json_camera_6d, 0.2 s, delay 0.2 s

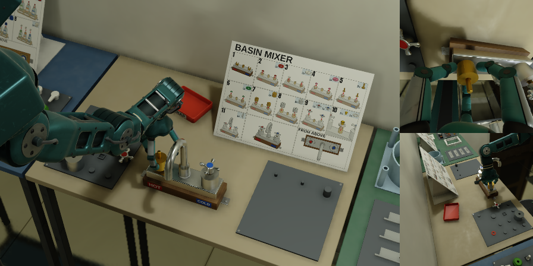R -115 73 1705, 7 85 52, 73 31 -61, 45, tips 0 -30 152, 27 16 152, -28 16 152. Base. Camera 1383, 0 -68 -73
{"arm": {"position": [-0.115, 0.073, 1.705], "rotation": [0.682, -0.420, 0.599, 0.728, 0.310, -0.611], "gripper": 0.045, "thumb": [0.000, -0.030, 0.152], "index": [0.027, 0.016, 0.152], "middle": [-0.028, 0.016, 0.152]}, "base": [0.000, 0.000, 0.000]}

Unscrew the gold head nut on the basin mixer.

{"arm": {"position": [-0.114, 0.073, 1.705], "rotation": [0.939, -0.125, 0.322, 0.339, 0.506, -0.793], "gripper": 0.049, "thumb": [0.000, -0.032, 0.152], "index": [0.028, 0.017, 0.152], "middle": [-0.028, 0.016, 0.152]}, "base": [0.000, 0.000, 0.000]}
